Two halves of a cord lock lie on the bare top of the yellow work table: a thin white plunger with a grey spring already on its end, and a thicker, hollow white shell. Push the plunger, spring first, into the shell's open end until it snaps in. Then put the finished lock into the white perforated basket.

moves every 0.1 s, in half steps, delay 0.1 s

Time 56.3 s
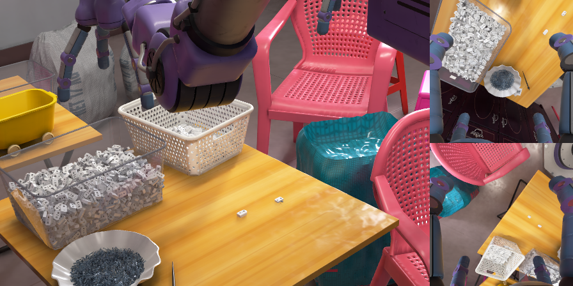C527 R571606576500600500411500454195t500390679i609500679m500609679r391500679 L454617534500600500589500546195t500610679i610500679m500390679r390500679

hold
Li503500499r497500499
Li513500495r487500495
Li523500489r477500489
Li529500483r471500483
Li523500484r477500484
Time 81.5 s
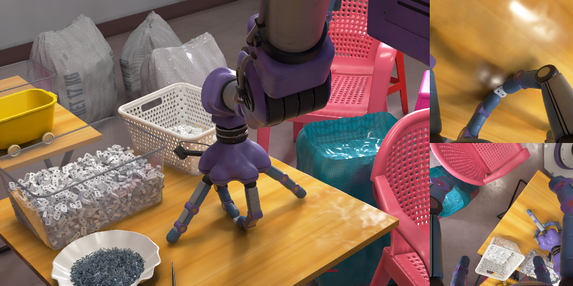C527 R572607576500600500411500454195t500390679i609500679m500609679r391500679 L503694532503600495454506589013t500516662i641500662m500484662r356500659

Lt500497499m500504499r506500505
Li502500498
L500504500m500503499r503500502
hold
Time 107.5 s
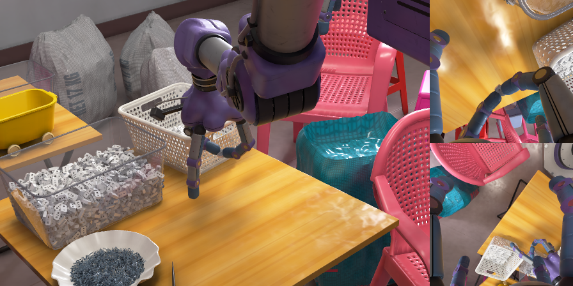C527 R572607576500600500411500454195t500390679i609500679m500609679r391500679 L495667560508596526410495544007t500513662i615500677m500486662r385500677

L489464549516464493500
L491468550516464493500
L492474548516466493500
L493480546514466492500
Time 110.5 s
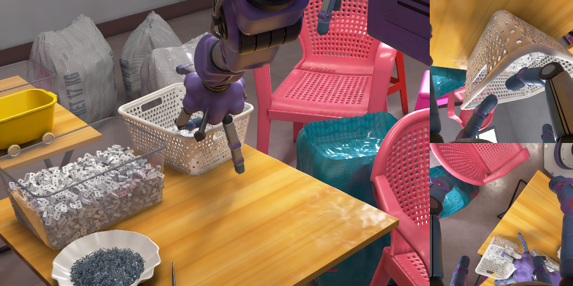C527 R571607576500600500411500454195t500390679i609500679m500609679r391500679 L489666593487576563412521458026t500523663i638500664m500477663r362500664

hold
hold
Li501500499
hold
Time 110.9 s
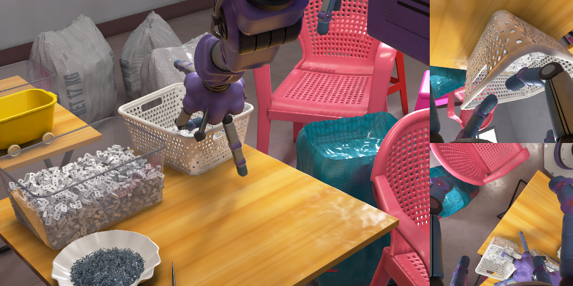C527 R571607576500600500411500454195t500390679i609500679m500609679r391500679 L489666593487576563412521458026t500523663i645500658m500477663r355500658

hold
hold
hold
hold
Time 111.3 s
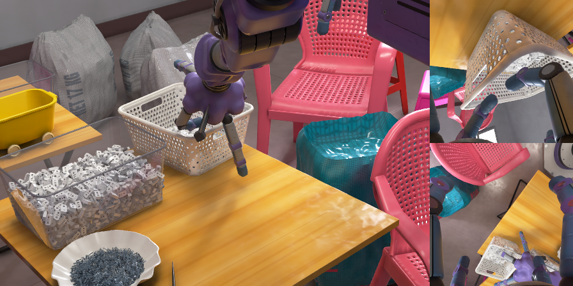C527 R571607576500600500411500454195t500390679i609500679m500609679r391500679 L489666593487576563412521458026t500523663i646500658m500477663r355500658

hold
hold
hold
hold
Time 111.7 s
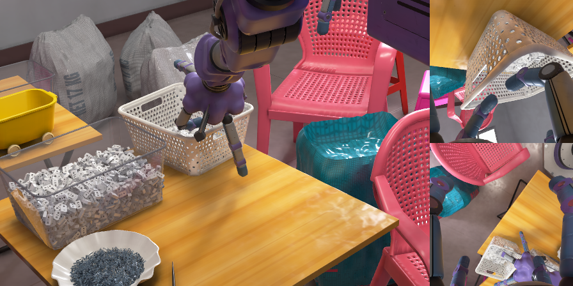C527 R571607576500600500411500454195t500390679i609500679m500609679r391500679 L489666593487576563412521458026t500523663i646500658m500477663r355500658

L498486495490512506500
L501472487482524513500
L502468476480530512500
L504472468481532510500
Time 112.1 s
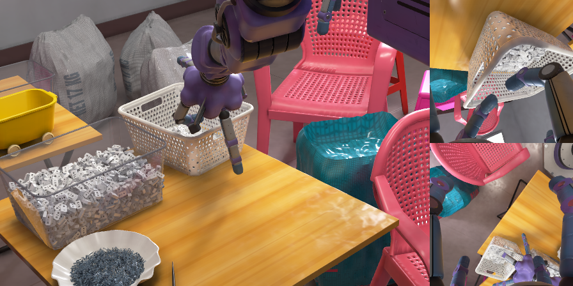C527 R571607576500600500411500454195t500390679i609500679m500609679r391500679 L490662591490581558406512467026t500523663i646500658m500477663r354500658

L505476462482534508500
L507482458484534509500
L506492455484534507500
L507500454484536507500
